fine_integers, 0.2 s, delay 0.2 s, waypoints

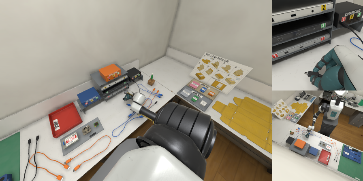R 436 -380 85, 49 37 -79, 59 -81 -1, 0, tips 16 36 124, 17 56 126, 7 45 63, -10 42 56, -22 42 51. Base. Head -50 48. Camera 40 -65 748, 43 -51 -75, -77 -64 0
43561,-37992,8530,-26549,-8529,-8972,17,1609,3551,12381,1750,5629,12563,679,4507,6266,-1046,4249,5628,-2203,4191,5112,0,0,0,-8711,8385

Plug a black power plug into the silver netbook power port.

45372,-41696,8530,-28281,-4783,-9773,0,1800,4861,11954,1824,4271,12050,674,4529,6342,-1046,4349,5528,-2137,4106,5178,-9,-50,2,-8682,8387
